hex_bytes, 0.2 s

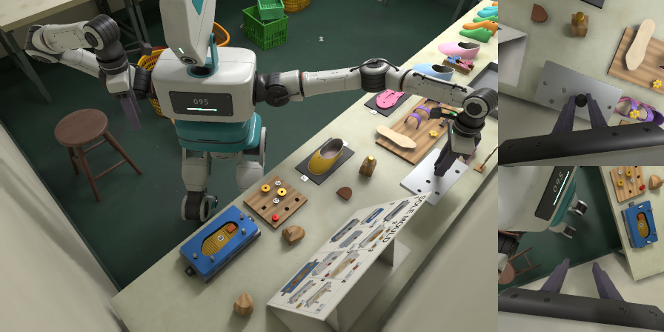R -347 645 714, 0 100 0, 24 0 -97, 57. L 559 829 651, 0 100 0, 32 0 95, 27. Base. Camera 954, -3 77 63, 100 4 0

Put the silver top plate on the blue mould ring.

8008008008008008008D08EC81A7AA800800800FF7800800800
